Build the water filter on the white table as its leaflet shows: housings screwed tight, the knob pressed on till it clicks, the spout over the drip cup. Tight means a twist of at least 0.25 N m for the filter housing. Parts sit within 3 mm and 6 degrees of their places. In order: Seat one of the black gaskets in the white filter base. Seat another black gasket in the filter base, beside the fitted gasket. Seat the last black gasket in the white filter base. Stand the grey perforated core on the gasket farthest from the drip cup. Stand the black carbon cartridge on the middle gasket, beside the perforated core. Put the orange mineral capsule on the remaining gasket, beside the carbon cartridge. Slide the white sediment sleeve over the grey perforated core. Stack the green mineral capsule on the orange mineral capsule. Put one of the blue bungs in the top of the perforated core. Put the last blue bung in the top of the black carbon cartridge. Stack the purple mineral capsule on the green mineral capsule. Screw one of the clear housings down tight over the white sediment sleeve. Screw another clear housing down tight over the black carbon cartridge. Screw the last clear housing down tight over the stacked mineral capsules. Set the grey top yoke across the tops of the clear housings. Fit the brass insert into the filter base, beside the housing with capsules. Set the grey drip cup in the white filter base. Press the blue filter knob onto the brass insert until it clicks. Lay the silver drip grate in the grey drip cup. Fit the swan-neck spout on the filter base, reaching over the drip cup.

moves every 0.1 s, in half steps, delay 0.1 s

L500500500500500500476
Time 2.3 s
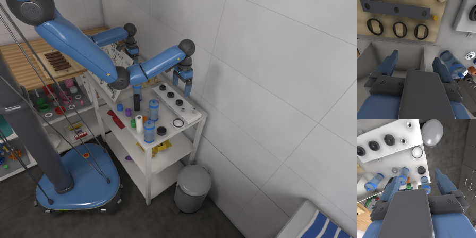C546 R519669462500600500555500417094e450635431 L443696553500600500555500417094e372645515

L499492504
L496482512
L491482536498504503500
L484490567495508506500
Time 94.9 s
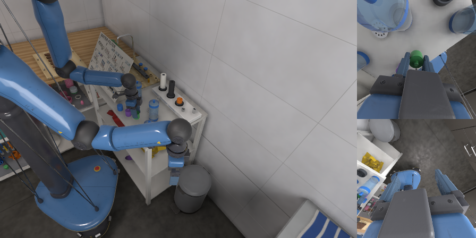C546 R511676349500600500503500400094e436642359 L462718463514599497481500402036e375660475

L558472600502482501500
L567474592503482500500
L577472583503482500500
L586472572502482501500
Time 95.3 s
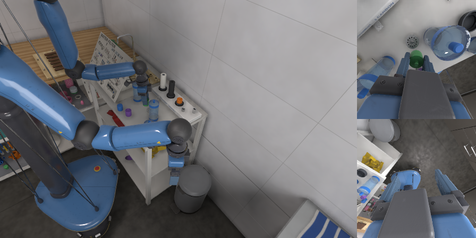C546 R511676349500600500503500400094e436642359 L475712485514599498493499400036e388659475

L595470561500482500500
L603470544501484498500
L607472530501484498500
L610476514501486498500
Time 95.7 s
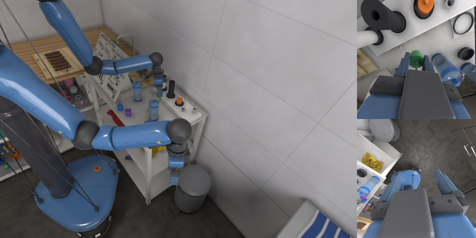C546 R511676349500600500503500400094e436642359 L496706499513599500507499400036e410654481

L607480501501490498500
L591492496
L569506494500498500500
L541516494
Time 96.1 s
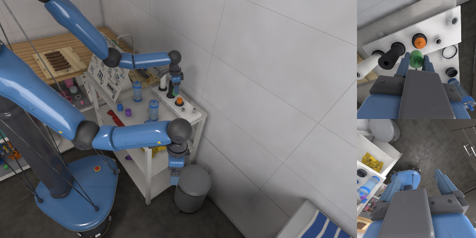C546 R511676349500600500503500400094e436642359 L519703501513599502514500401036e432642484

L515518497500500497500
L504512498
hold
hold
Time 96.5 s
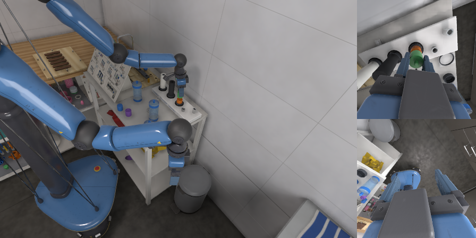C546 R511676349500600500503500400094e436642359 L524706500514599502515500401036e438637485

L498500499
hold
hold
hold
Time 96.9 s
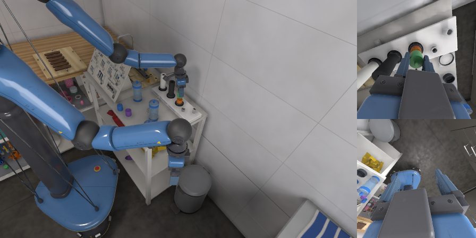C546 R511676349500600500503500400094e436642359 L524706500514599502515500401036e438637485

L499500502
L499504502
L500508500
L500510500
L500508500
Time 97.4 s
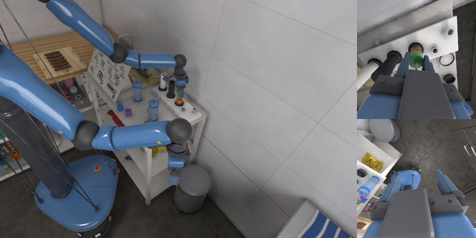C546 R511676349500600500503500400094e436642359 L524707500514599502515500401036e438637485

L500508500
L500508500
L498508499
L497508500
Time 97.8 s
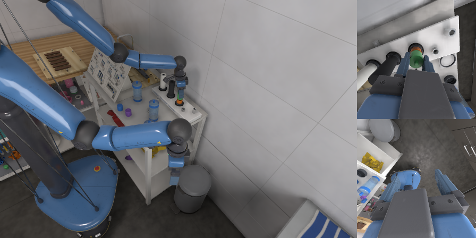C546 R511676349500600500503500400094e436642359 L525709500514599502515500401036e439637485

L497510500500500500511
L500506500
L500502500
hold
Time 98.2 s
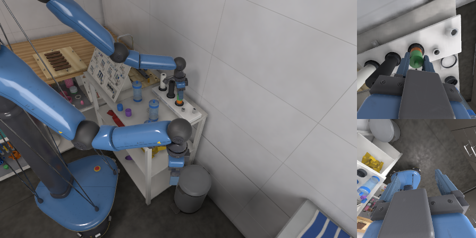C546 R511676349500600500503500400094e436642359 L524711500514599502515500401036e439636485

hold
hold
L500500500
hold
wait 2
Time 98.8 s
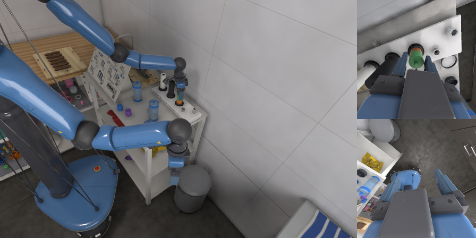C546 R511676349500600500503500400094e436642359 L524712500514599502515500401047e439636485

L500484500
L500468500
L499452502
L501444506500498500497
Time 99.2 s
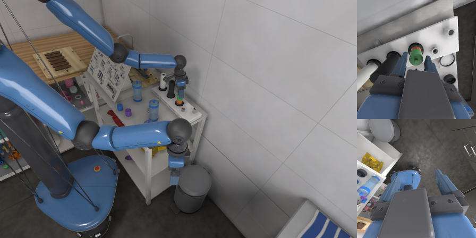C546 R511676349500600500503500400094e436642359 L524707500514599502515500401047e439637485

L508450525500496500500
L516466547500492500500
L522482569500490500500
L517498588500486500500
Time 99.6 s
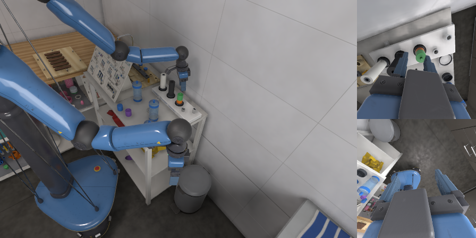C546 R511676349500600500503500400094e436642359 L527697507514599502519500402044e440635487

L494506597501482498500
L467508599501480498500
L442510595501478498500
L431508589501476498500
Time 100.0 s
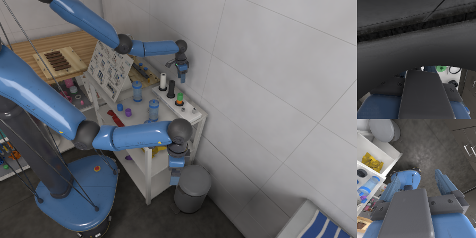C546 R512676349500600500503500400094e436642359 L524699529514599505533500406044e442631497

L422510584501474498500
L422510581503472497500
L421512580501472498500
L423512580501472498500
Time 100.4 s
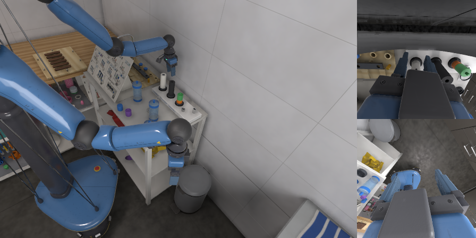C546 R511676349500600500503500400094e436642359 L506701548514599508552500414044e430639502

L423510580501472498500
L421510580501472498500
L419510581503472500500
L419510581503474500500
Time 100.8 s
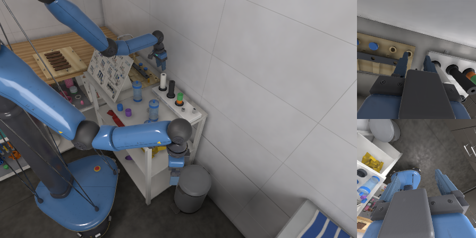C546 R511676349500600500503500400094e436642359 L489704566514598512569499428044e420643507

L421512580503476500500
L419512581503476500500
L419510581503478500500
L419512581501480498500
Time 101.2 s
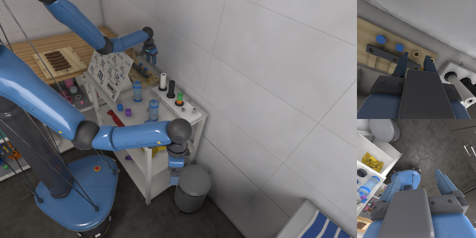C546 R511676349500600500503500400094e436642359 L471706584512598516581500442044e413644513

L421520580501484498500
L424530575502488501500
L444540557502492501500
L462548538
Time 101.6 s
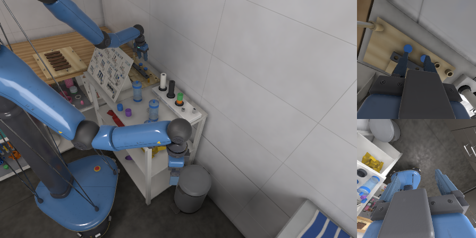C546 R511676349500600500503500400094e436642359 L454712601510598518588500452044e408641522

L479542519
L494528508
L502512501
hold
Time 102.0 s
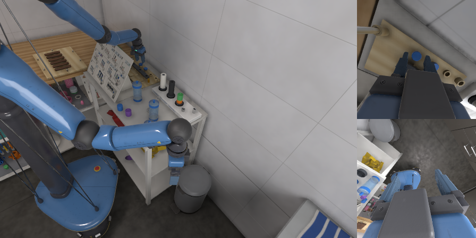C546 R511676349500600500503500400094e436642359 L450720605510598518588500452044e408636528

hold
hold
hold
L500514500
L501526498501500498500
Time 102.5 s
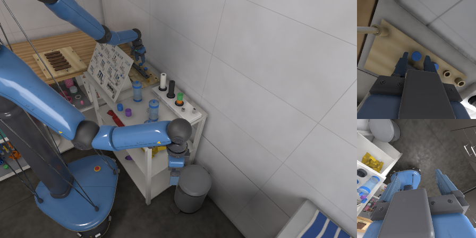C546 R511676349500600500503500400094e436642359 L450720605510598518588500452044e408636528

L501526498
L500522500500500500474
L500512500
L500504500
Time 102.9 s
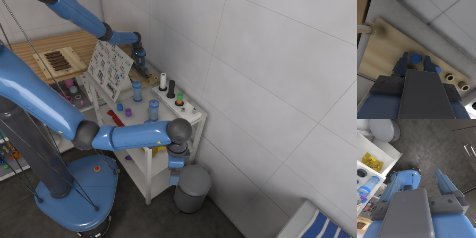C546 R511676349500600500503500400094e436642359 L450726605510598518588500452044e410633531

hold
hold
hold
hold
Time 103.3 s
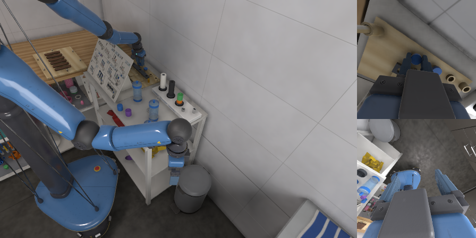C546 R511676349500600500503500400094e436642359 L450727605510598518588500452029e411632532

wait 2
L500484500
L501468498500502500500
L506450489500504500500
L513434477500508500500
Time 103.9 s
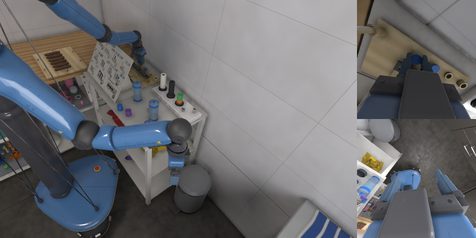C546 R511676350500600500503500400094e436642359 L450722605510598518587500451029e409635529

L528432453500514500500
L542440431500520500500
L552452419500524500500
L557462413500528500500
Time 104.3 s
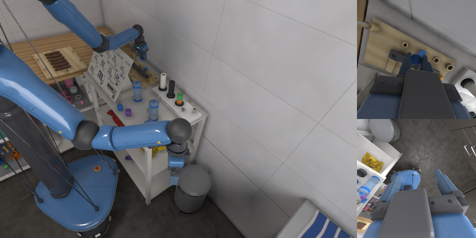C546 R511676349500600500503500400094e436642359 L458708593513598518581500441029e407644517

L557470410500530500500
L557472410497530500500
L558472408497532500500
L558472408500532500500
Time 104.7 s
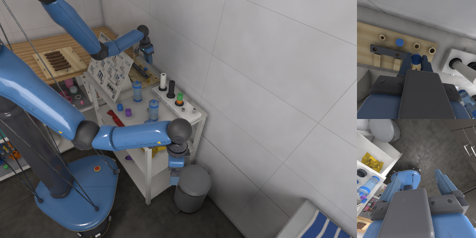C546 R511676349500600500503500400094e436642359 L470700573516598514566500424029e407649506

L558472408500528500500
L558472408498526499500
L558474408497524500500
L557474413499520502500
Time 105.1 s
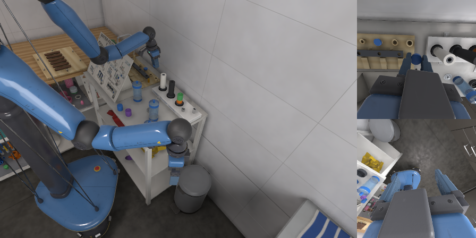C546 R511676349500600500503500400094e436642359 L483694552519598510548500412029e410651499

L551478423500512500500
L543488437498506499500
L530498460
L519504479
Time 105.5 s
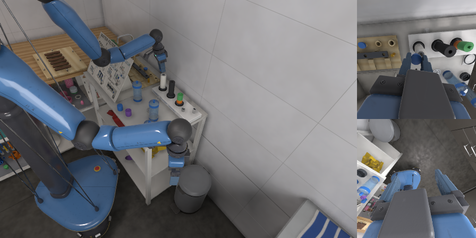C546 R511676349500600500503500400094e436642359 L494691537519598508540500408029e414650494

L509502492
L503500500
hold
hold
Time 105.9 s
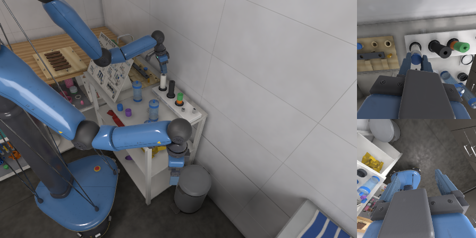C546 R511676349500600500503500400094e436642359 L496691535520598508540500408029e415650493

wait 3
L498502499
L497506500
L499510502
L500510500
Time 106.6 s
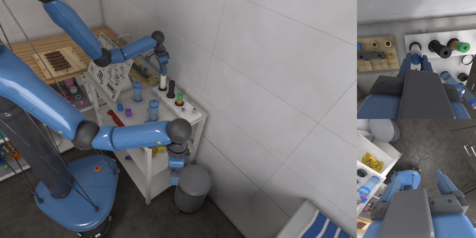C546 R511676349500600500503500400094e436642359 L496692535520598508540500408029e415650493

L500508500
L500508500
L498510499
L498510499
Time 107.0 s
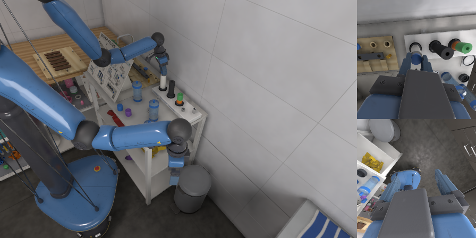C546 R511676349500600500503500400094e436642359 L496694535520598508540500409029e415650493

L500508500
L500506500500500500511
L500504500
hold
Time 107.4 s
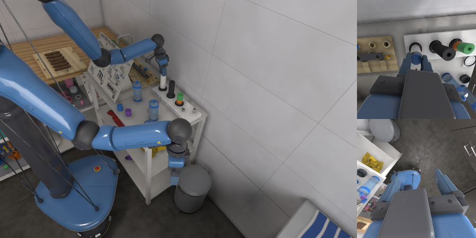C546 R511676349500600500503500400094e436642359 L496696535520598508540500409029e415650493

hold
hold
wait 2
L497486500
L497470503500500500505
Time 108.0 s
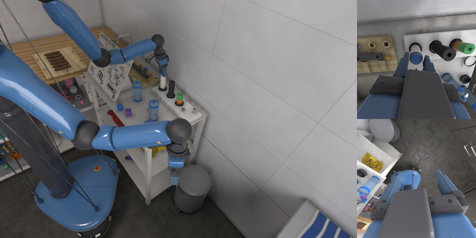C546 R511676349500600500503500400094e436642359 L496696535520598508540500409040e415650493

L494460511
L484460523500502500500
L471478546500504503500
L459502567500504503500
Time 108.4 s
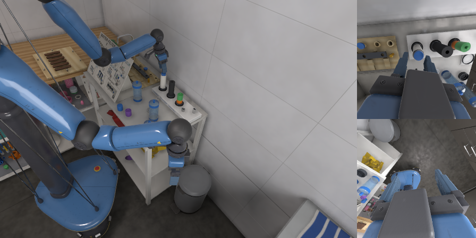C546 R511676349500600500503500400094e436642359 L494689537520598508540500408045e415650494

L451526581497504503500
L446542587497506503500
L443548590499508504500
L444550589499508504500
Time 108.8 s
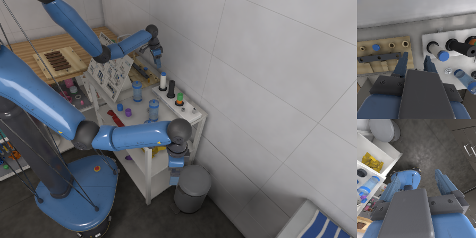C546 R511676349500600500503500400094e436642359 L484693555518598506536499407045e412649501

L444548589500508503500
L444550589502506504500
L447552586501506506500
L449554580
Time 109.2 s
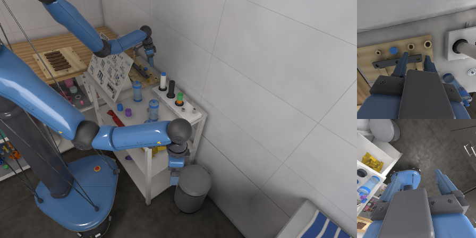C546 R511676349500600500503500400094e436642359 L471705575515599504531500405045e411646511

L456552567502502501500
L467550551502502501500
L483538530
L496524512
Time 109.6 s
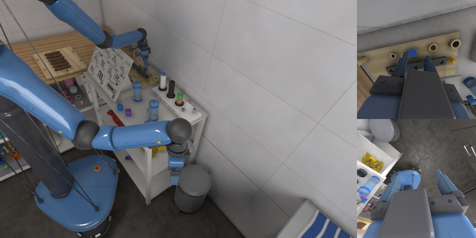C546 R511676350500600500503500400094e436642359 L461717590513599503528500404045e411639523

L499512502
hold
hold
hold
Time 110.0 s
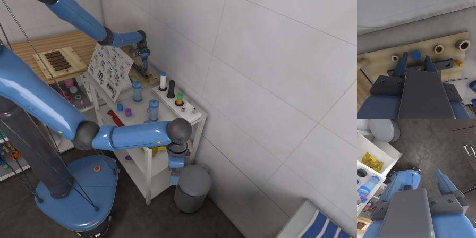C546 R511676349500600500503500400094e436642359 L461720591513599504528500404045e412637525

hold
L500514500
L501526498499500502500
L501526498
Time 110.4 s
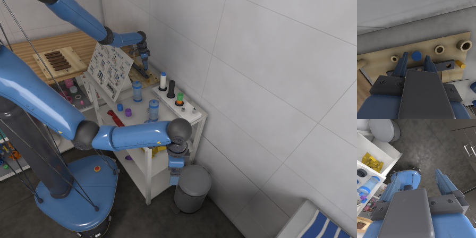C546 R511676349500600500503500400094e436642359 L461723591513599504528500404045e412636526

L502522501500500500473
L500514500
hold
L498500499
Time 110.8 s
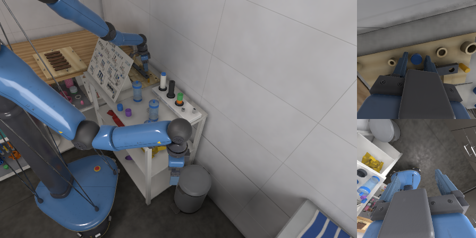C546 R511676349500600500503500400094e436642359 L461727591512599503528500404045e415632529

hold
hold
hold
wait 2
L500486500
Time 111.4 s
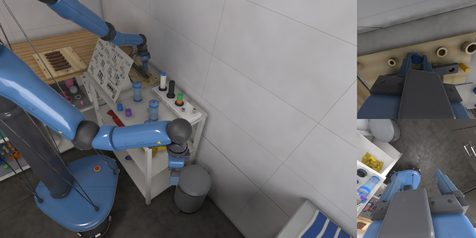C546 R511676349500600500503500400094e436642359 L461727591513599504528500404029e415632529

L503468497
L512456489500502500500
L526448474
L548448454500504500500
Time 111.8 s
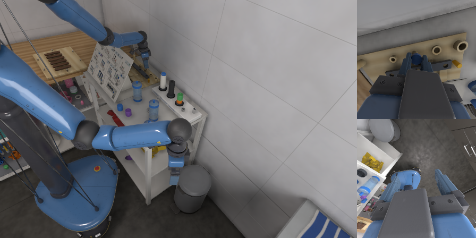C546 R511676350500600500503500400094e436642359 L463719589513599504527500404029e413637525

L567452436500508500500
L580456426499510502500
L583462423499510502500
L583466423498510499500
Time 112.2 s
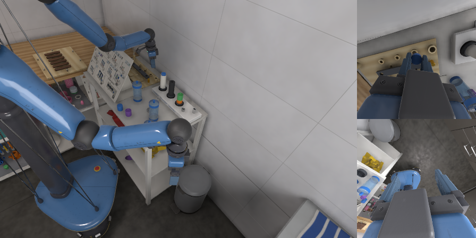C546 R511676349500600500503500400094e436642359 L478709575512599503522500402029e416641516

L581466424498510499500
L581464424500512500500
L580466423500512500500
L580466423498510499500
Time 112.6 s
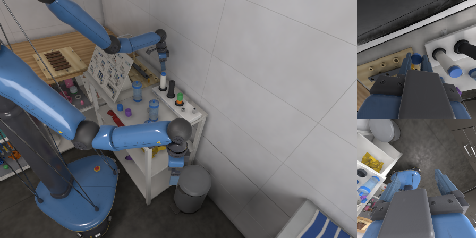C546 R511676349500600500503500400094e436642359 L496701558512599502513501401029e424640509

L578464422498510499500
L570464415500510500500
L559466411500510500500
L530472414498508499500
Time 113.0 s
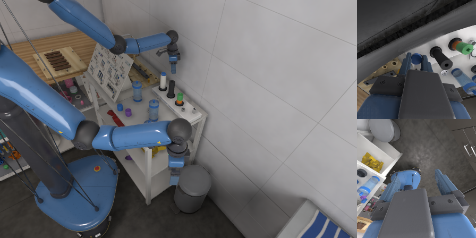C546 R511676349500600500503500400094e436642359 L513693539512599501506500400029e434636503

L503478420498504499500
L479488430
L466496440500502500500
L473506457
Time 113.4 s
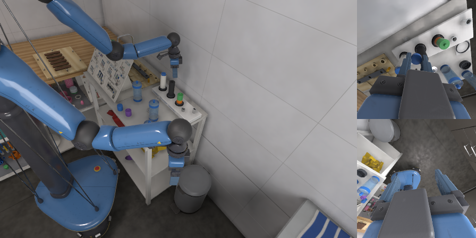C546 R511676349500600500503500400094e436642359 L513689522513599501503500400029e432640495

L486512476
L495510491
hold
hold
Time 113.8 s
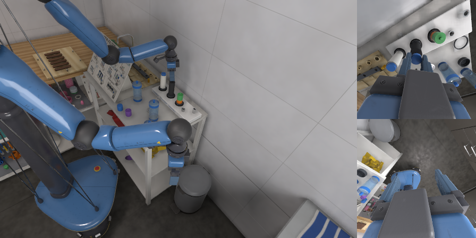C546 R511676349500600500503500400094e436642359 L510691517513599500502500400029e427644491

hold
hold
hold
hold
hold
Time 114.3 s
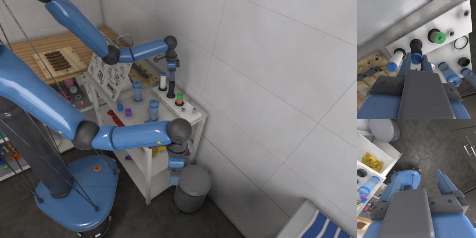C546 R511676349500600500503500400094e436642359 L510691517513599500502500400029e427644491

L500502500
L500506500
L500510500
L500510500
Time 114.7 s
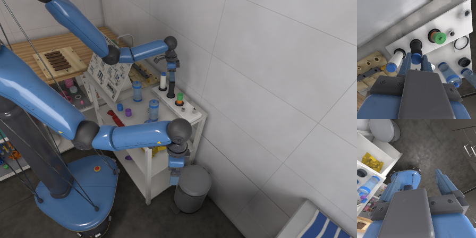C546 R511676349500600500503500400094e436642359 L510692517513599500502500400029e427644491

L500508500
L500508500
L500508500
L500508500
